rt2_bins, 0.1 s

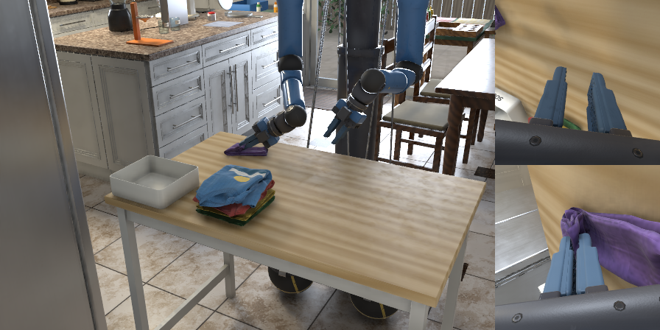R 392 -259 813, 17 -82 -54, -10 53 -84, 7. L 390 67 891, 18 -50 -85, 26 86 -45, 26. Base. Camera 1888 572 1505, -80 -44 -41, -47 88 -3

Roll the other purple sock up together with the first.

0 128 128 128 128 128 128 235 133 130 126 136 122 118 184 128 128 128
